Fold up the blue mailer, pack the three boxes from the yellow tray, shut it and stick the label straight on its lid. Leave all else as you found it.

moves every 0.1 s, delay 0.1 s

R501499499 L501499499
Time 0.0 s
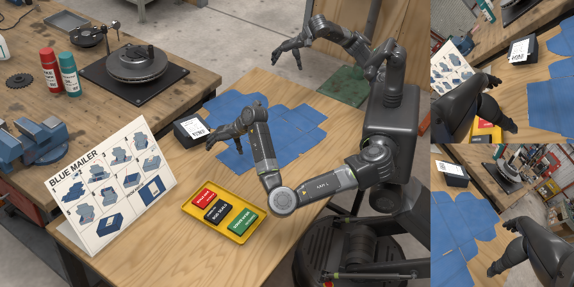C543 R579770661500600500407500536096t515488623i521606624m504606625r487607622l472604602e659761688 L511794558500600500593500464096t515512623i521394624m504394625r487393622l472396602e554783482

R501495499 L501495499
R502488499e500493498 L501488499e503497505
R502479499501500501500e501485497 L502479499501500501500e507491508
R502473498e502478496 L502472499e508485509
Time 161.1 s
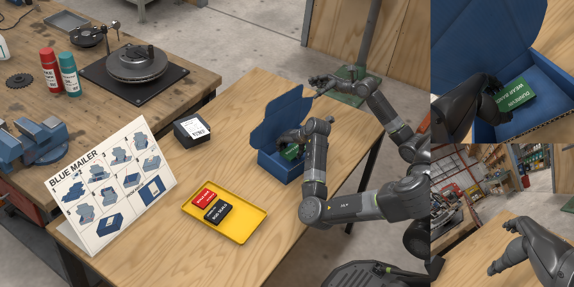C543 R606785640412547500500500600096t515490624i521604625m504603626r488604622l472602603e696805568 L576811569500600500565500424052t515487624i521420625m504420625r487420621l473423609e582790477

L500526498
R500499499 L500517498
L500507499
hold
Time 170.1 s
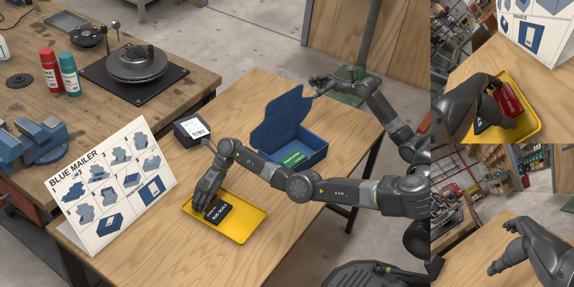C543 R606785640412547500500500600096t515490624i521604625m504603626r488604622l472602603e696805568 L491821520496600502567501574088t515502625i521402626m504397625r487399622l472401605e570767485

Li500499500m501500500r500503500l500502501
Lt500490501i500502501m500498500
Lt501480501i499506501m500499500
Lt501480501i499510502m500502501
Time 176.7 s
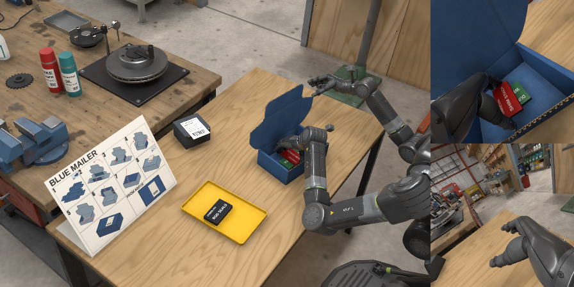C543 R606785640412547500500500600076t515505627i521595627m504599625r488602621l472601604e696805567 L578818571503600503556500417096t515508624i521397625m504398626r487397622l472398604e585794474

hold
L500488499
L500469499
L500456499e488483512
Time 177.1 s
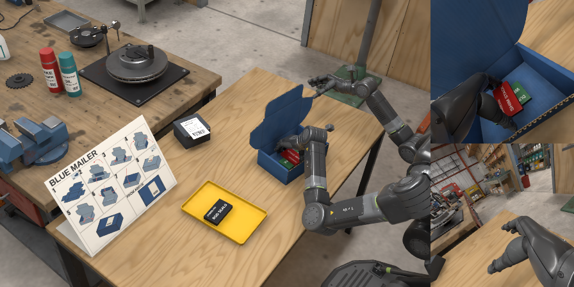C543 R606785640412547500500500600092t515493624i520597627m504601625r488602621l472601604e696805567 L578817571503600503556500417096t515509624i521397625m504397626r487397622l472398604e585794474

L500454499e485479513
L499462496e485480508
L497472492
L493482487
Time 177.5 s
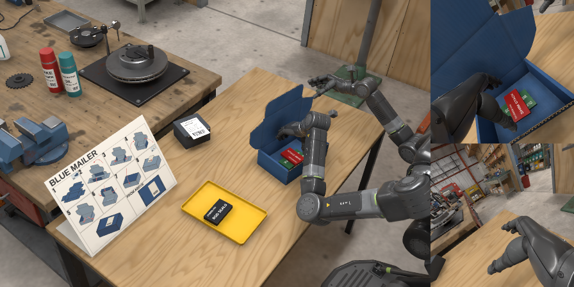C543 R606785640412547500500500600092t515492624i520597627m504601625r488602621l472601604e696805567 L578800571503600503556501417096t515509624i521397625m504397626r487397622l472398604e580787479

L489489481
L483493472
L477495463
L471497458501500501500
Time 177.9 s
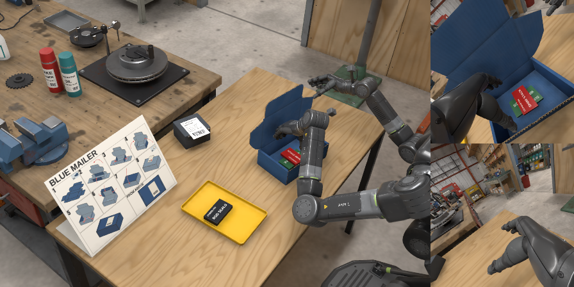C543 R606785640411547500500500600092t515492624i520597627m504601625r488602621l472601604e696805567 L573794563503600503556501417096t515509624i521397625m504397626r487397622l472398604e576785473

L466498457502500502500
L463499459503499502500
L460500460503499502500
L459501462503498502500
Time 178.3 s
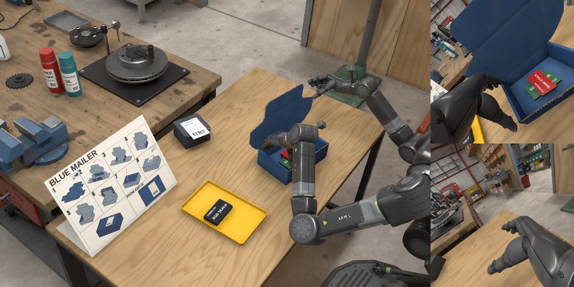C543 R606785640412547500500500600092t515492624i520597627m504601625r488602621l472601604e696805567 L559794546501600506557504418096t515509624i521397625m504397626r487397622l472398604e571786455

R501499500 L458503463502496501500
L457505465500493501500
L457507467498491500500
L456508468497490499500
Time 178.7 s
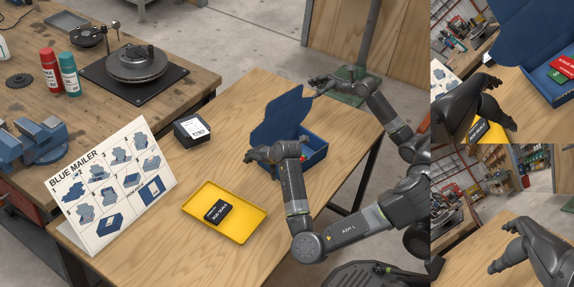C543 R606785640412547500500500600092t515492624i520597627m504601625r488602621l472601604e696805568 L541795531499600508561507421096t515509624i521397625m504397626r487397622l472398604e569784439

L457509469497490499500
L456509468497489500500
L456509469497489500500
L456509468497489500500
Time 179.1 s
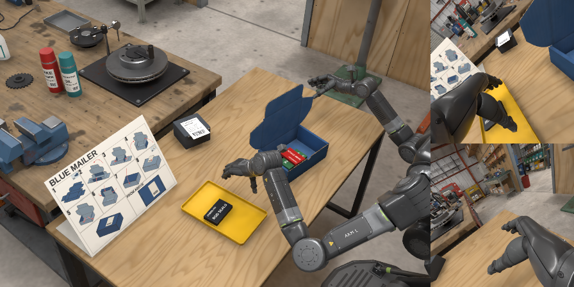C543 R606785640412547500500500600092t515492624i520597627m504601625r488602621l472601604e696805568 L523799518500600504572503430096t515509624i521397625m504397626r487397622l472398604e568781432

L457509469497490500500
L466506476498492500500
L483502488
hold
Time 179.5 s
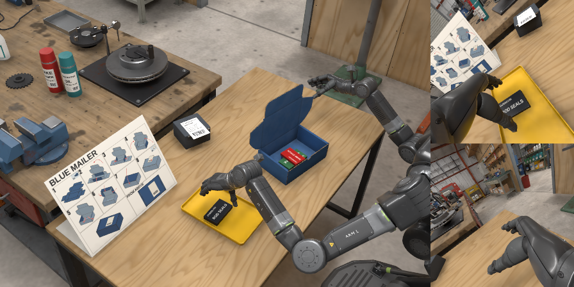C543 R606785640412547500500500600092t515492624i520597627m504601625r488602621l472601604e696805568 L505803506500600500581500441096t515509624i521397625m504397626r487397622l472398604e567778430

L502498500
Ri501504499
hold
hold
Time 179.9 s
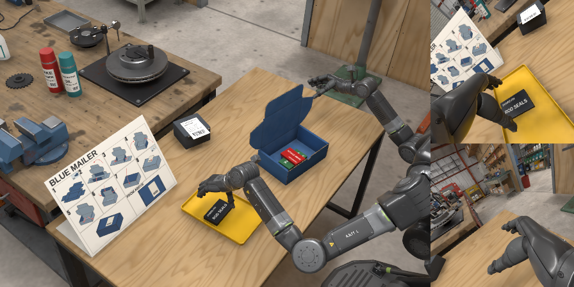C543 R606785640412547500500500600093t515492624i521598627m504601625r488602621l472601604e696805568 L504803505500600500581500442096t515509624i521397625m504397626r487397622l472398604e567778430

L502499501
R502499501
L502498501
hold
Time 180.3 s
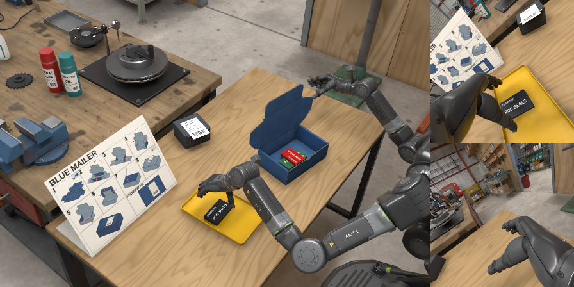C543 R606785640412547500500500600094t515492624i521601626m504601625r488602621l472601604e696805568 L504804505500600500581500442096t515509624i521397625m504397626r487397622l472398604e567778430

hold
hold
L501503500t500494501i500504500m500505500r500505500l500503501
L501508500t500488501i500509500m500511500r500510500l500507504
L501512500t500490501i500509500m500506500r500506500l500504502e502502497
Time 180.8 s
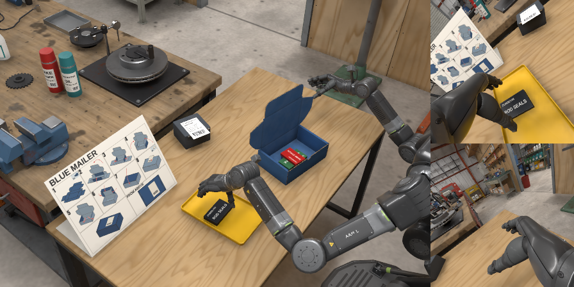C543 R606785640412547500500500600094t515492624i521601626m504601625r488602621l472601604e696805568 L504804506500600500581500442094t515508624i521399626m504399626r487398622l472399604e567778430

L501511500t500497501i500500501m500499500r500503500l500503502
L500510500t500507498i500501500m500502500r500501500l500504502
L501510500t500503498m500505500r500504500l500502501
L501510500t500500499i500500499m500505500l500503501
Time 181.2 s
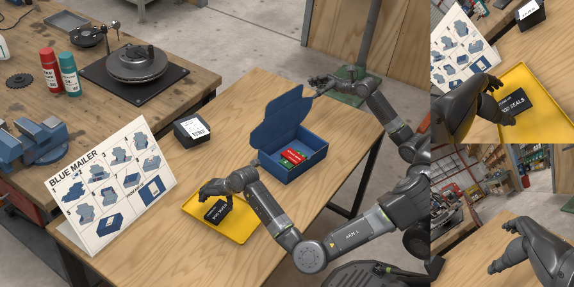C543 R606785640412547500500500600094t515492624i521601626m504601625r488602621l472601604e696805568 L504809506500600500581500442081t515501626i521405627m504404626r487405622l472405607e568779429

L501511500t500497500i500502500
L500513500t500496500i500503500
L501515500
L501516500t500499500i500499500m500501500
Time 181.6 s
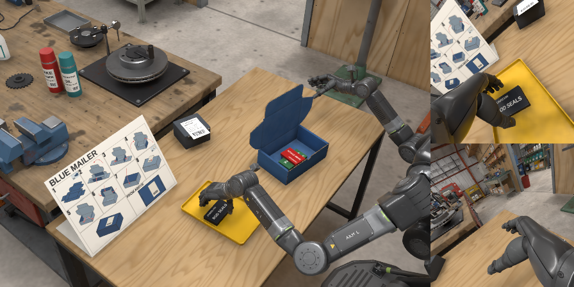C543 R606785640412547500500500600094t515492624i521601626m504601625r488602621l472601604e696805568 L503815506500600500581500442076t515500625i521409626m504409626r488409622l472408608e569781429

L501515500t500491500i500504500m500504499
L501509500t500499500i500500499m499500500
Lt500492500i500504500m500502500
Lt500503500i500498500m500498501
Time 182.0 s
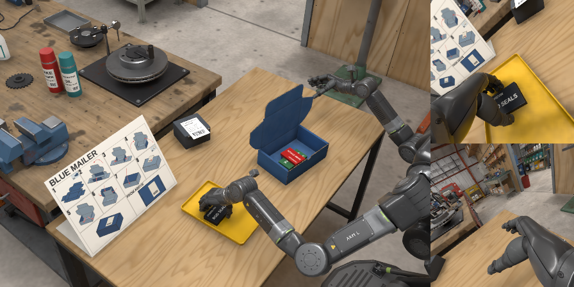C543 R606785640412547500500500600094t515492624i521601626m504601625r488602621l472601604e696805568 L503821506500600500581500442067t515494625i521412626m504411625r488409622l472408608e570783430

Lm500498500
Lt499505500
Lt500495500i500506500m500506500r500505500l500509501
Lt500490500i500511500m500512500r500510500l500515501
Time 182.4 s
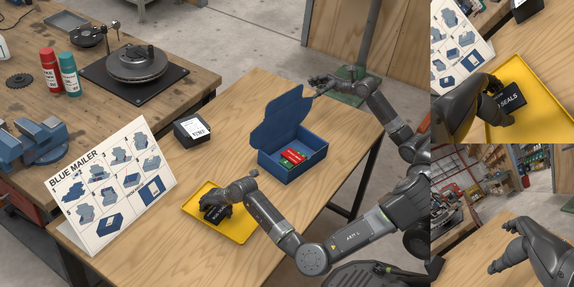C543 R606785640412547500500500600094t515492624i521601626m504601625r488602621l472601604e696805568 L503821506500600500581500442071t515496625i521410626m504410625r488409622l472409608e570783429

Li500511500m500512500r500511500l500508501
Lt500491500i500505500m500505500r500511500l500505500
Lt500499500i500501500m500500499r500506500l500501500
Lt500490499i500504499m500502499r500501499
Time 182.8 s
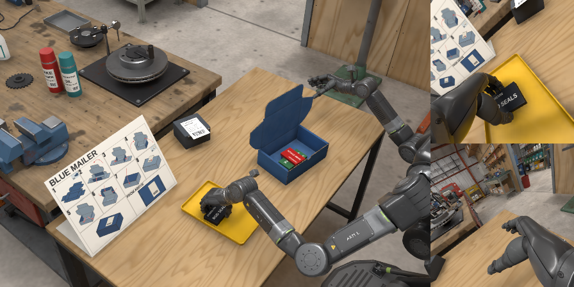C543 R606785640412547500500500600094t515492624i521601626m504601625r488602621l472601604e696805568 L503821506500600500581500442055t515489625i521419626m504419625r487421622l472421609e570783429

Lt500482497i500508499m500504499r500502499
Lt500480497i500509499m500505500
Lt500479497i500512499m500507500l500501500
Lm500508499l500504500
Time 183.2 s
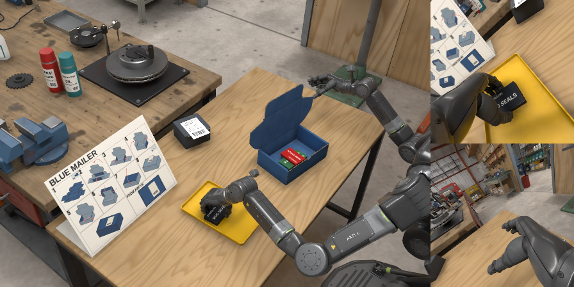C543 R606785640412547500500500600094t515492624i521601626m504601625r488602621l472601604e696805568 L503821506500600500581500442052t516488624i521420625m504420625r487420622l472422609e570783430

hold
hold
Rt500498500i500502499m500502500r500502500l500502499 L502484500
L503469501
Ri500503499 L506461504501503501500
